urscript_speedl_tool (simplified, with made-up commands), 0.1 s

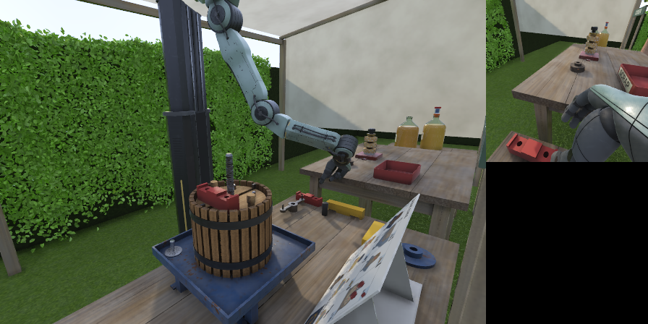R 377 372 1038, -34 86 37, 73 0 68, 54, tips 20 20 148, 31 93 150, 8 93 150, -13 48 79. Base. Camera 519, -1 26 97, 100 3 0

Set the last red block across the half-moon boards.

speedl(in_tool([-0.042, 0.002, 0.070, 0.00, 0.00, 0.00]), a=5)
rq_move(135)
set_thumb([0.000, 0.000, 0.000])
set_index([0.000, 0.000, 0.000])
set_middle([0.000, 0.000, 0.000])
set_ring([0.000, 0.000, 0.000])
set_base([0.000, 0.000, 0.00])
